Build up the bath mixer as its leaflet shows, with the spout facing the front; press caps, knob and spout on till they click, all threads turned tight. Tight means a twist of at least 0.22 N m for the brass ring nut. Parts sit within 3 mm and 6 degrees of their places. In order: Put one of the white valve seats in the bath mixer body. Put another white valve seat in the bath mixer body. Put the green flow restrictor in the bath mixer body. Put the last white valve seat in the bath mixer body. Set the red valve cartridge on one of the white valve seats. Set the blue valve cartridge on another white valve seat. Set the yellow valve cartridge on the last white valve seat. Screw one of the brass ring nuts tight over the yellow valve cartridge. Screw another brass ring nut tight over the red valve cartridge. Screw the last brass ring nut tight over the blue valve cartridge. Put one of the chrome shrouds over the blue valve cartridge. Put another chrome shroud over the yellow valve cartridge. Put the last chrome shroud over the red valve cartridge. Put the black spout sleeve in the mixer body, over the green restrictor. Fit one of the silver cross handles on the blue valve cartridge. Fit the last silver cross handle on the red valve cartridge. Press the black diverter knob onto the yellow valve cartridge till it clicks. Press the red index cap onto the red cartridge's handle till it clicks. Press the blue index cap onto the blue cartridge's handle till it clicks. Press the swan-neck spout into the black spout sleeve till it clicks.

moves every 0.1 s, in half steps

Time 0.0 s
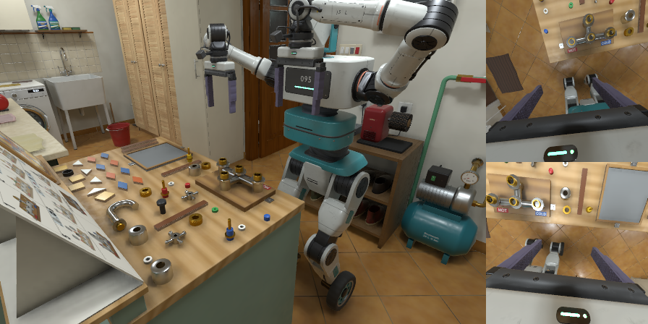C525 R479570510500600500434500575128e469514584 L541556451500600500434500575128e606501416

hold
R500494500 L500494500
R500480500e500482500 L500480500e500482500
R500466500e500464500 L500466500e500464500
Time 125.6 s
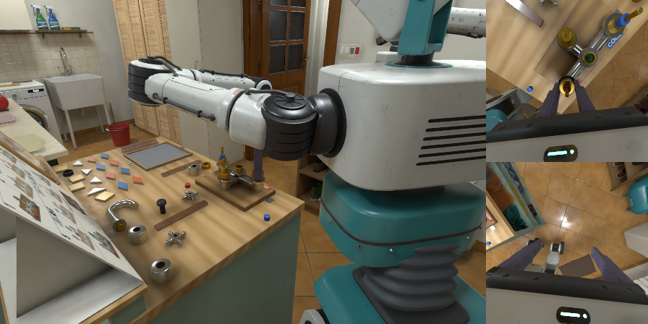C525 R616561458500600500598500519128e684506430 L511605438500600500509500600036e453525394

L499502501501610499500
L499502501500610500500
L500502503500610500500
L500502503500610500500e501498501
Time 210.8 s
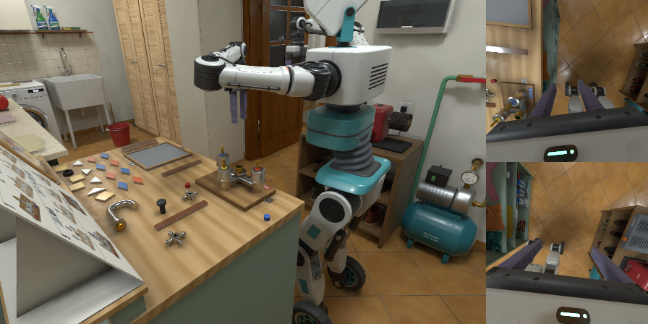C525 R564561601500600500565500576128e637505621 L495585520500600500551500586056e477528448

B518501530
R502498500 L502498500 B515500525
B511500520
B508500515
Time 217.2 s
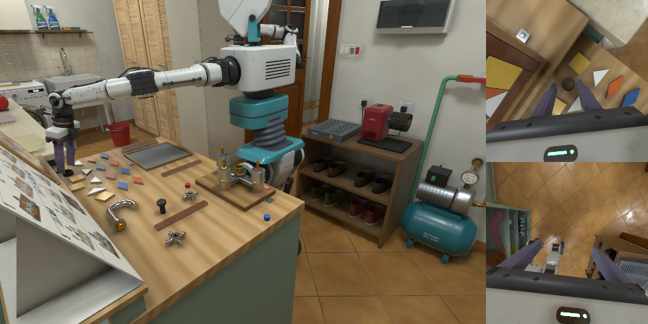C525 R496561666500600500570500571128e568505683 L331616479477597500501500600052e420538471

hold
L498500500
hold
hold
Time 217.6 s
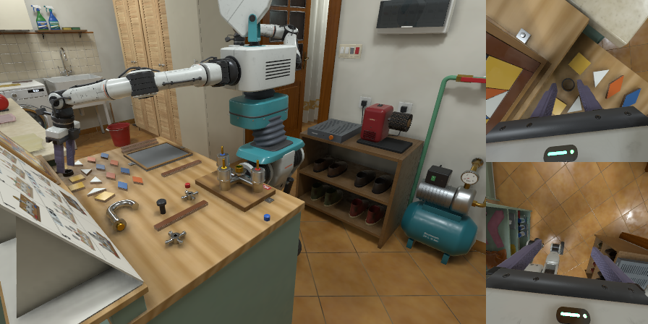C525 R496561666500600500570500571128e568505683 L331616479477597500501500600052e420538471

hold
L495520503500500502500
L489538506500500502477
L493528504
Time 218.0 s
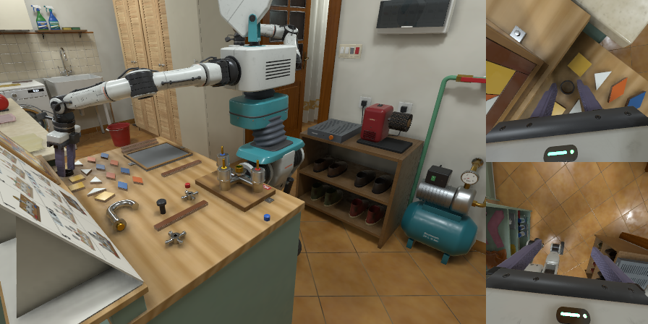C525 R496561666500600500570500571128e568505683 L329621480476597500501500600051e419538473

hold
L502500498
L500500500
hold
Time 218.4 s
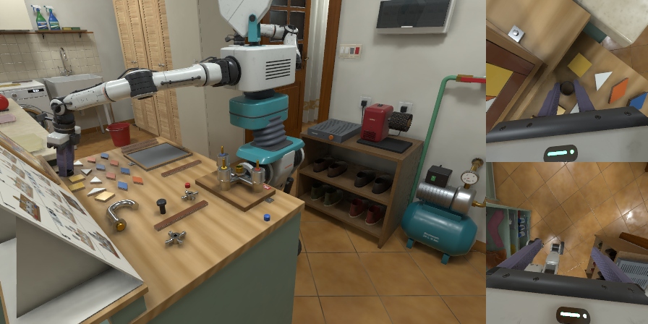C525 R496561666500600500570500571128e568505683 L329621480476597500501500600035e418538473

hold
L500500500500498500490
hold
L500500500500500500500
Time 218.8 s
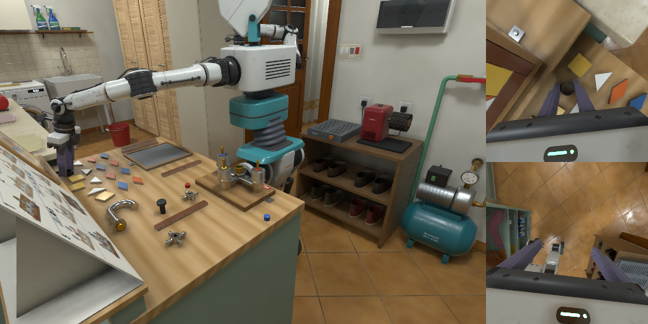C525 R496561666500600500570500571128e568505683 L329621480476597500500500600035e418538473

hold
hold
hold
L506472501
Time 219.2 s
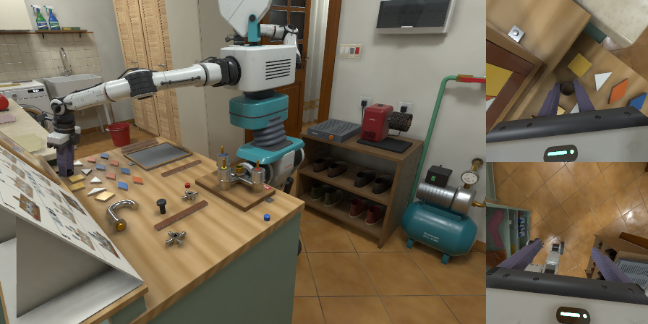C525 R496561666500600500570500571128e568505683 L329621480476597500501500600035e418538473

L515448505500504500500
L535446521500516500500
Re500500500 L553460540500528498500e541504463
L561472549500536498500
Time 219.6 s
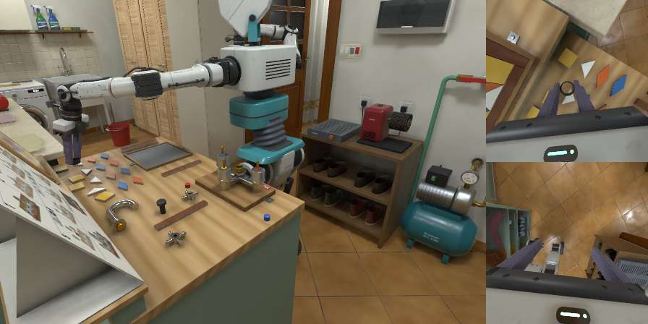C525 R496561666500600500570500571128e568505683 L338610486476597503515501599035e426538466

L562480553499538496500
L564482552497538496500
L562480555497538496500
L564480552499538496500
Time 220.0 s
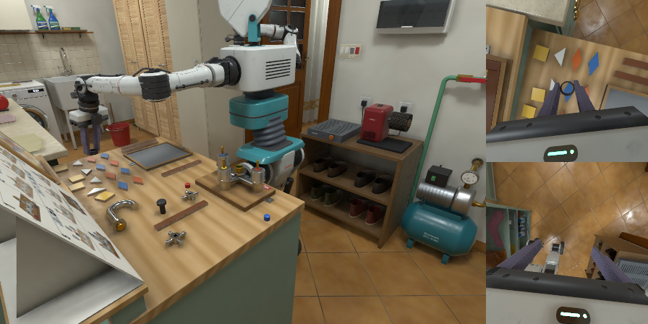C525 R496561666500600500570500571128e568505683 L351606498478597507542503591035e433538461

L564480552499538496500
L562480553500536498500e520506490
L562480553500536498500e516508491
L564480552499538496500e513504493
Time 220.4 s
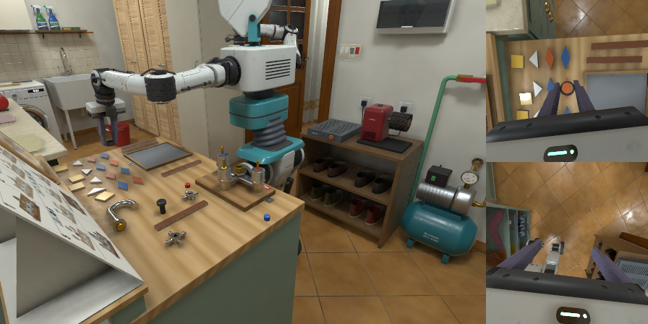C525 R496561666500600500570500571128e568505683 L363602507481598511563503578035e438539458

L564480552499538496500e511502494
L562480553499538496500
L563480550499538496500
L563480550500536498500
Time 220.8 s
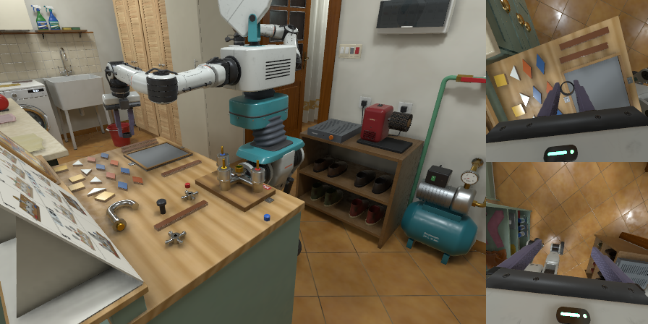C525 R496561666500600500570500571128e568505683 L379597520488598515584502554035e440539457

L563480550500536498500
L563480550499536496500
L561480551497538496500e482504510
L561480551498538498500e478506513
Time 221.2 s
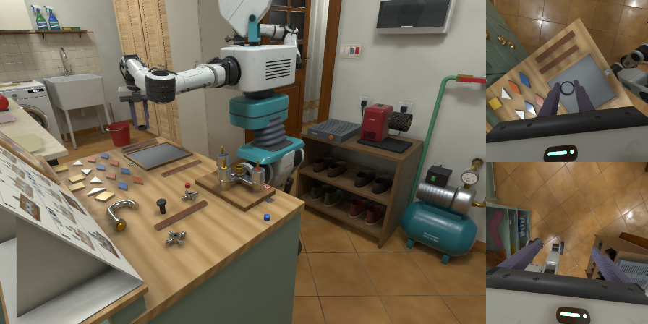C525 R496561666500600500570500571128e568505683 L393592531493598516596502528035e438539458

L563478550500536498500
L563478550500536498500
L563480550499538496500
L561480549499536496500
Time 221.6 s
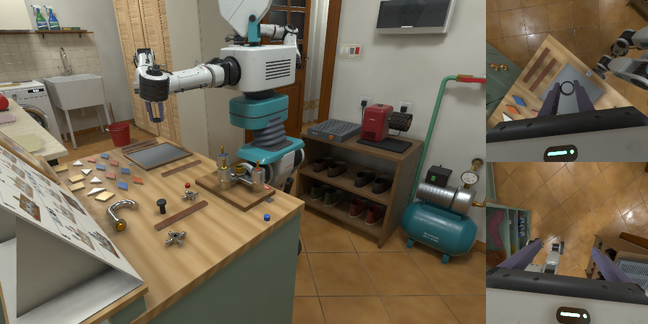C525 R496561666500600500570500571128e568505682 L407587542499599516600501500035e432538461

L558482545500534498500
L549484539500528498500
L537488529500522498500
L519494514500512498500
